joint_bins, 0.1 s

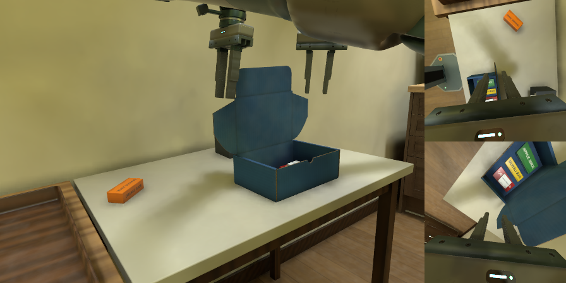R joints 103 39 -88 110 -94 101 -63, 617 -222 250, 25 -17 -95, 73 68 7, 38. L joints 107 12 -95 74 101 -102 -26, 670 62 259, -1 18 -98, 100 6 0, 38. Torso joints 615. Base. Camera 11 477 322, 85 -47 -24, -50 -86 -6

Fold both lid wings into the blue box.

134 127 122 119 135 127 135 75 128 128 128 128 128 128 128 76 128 128 128 128
